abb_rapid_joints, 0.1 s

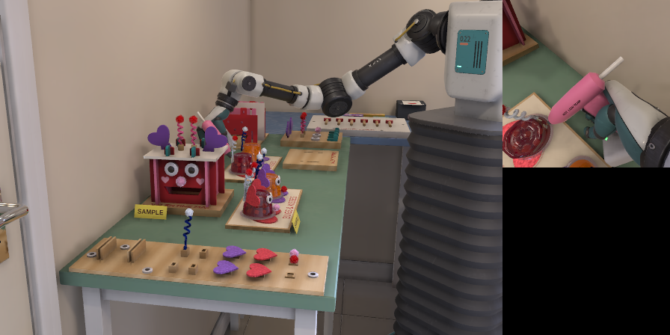R joints 29 43 74 43 -76 26, 527 -523 50, -2 34 -94, 85 -50 -19, 0, tips -5 17 122, 19 32 89, 5 32 90, -8 24 73, -18 26 87. Torso joints 360. Base. Camera 1346 811 434, -56 -78 -27, -81 58 0
MoveAbsJ [28.9,43.1,74.2,42.8,-75.6,26.0], vmax, fine, tool0;
g_MoveTo 0.0;
Set_thumb [-5.4,17.1,122.3];
Set_index [19.3,31.6,89.0];
Set_middle [5.3,32.4,89.9];
Set_ring [-8.0,23.9,73.4];
Set_little [-17.9,26.1,87.1];
Set_torso [359.7];
Set_base [0.0,0.0,0.0];

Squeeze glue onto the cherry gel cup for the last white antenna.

MoveAbsJ [30.4,41.9,73.4,41.3,-76.3,25.7], vmax, fine, tool0;
Set_thumb [-5.5,20.0,122.4];
Set_index [19.3,30.4,85.6];
Set_middle [5.3,28.9,82.3];
Set_ring [-7.8,24.5,68.2];
Set_little [-15.1,25.3,85.3];
Set_base [-0.1,0.1,0.0];
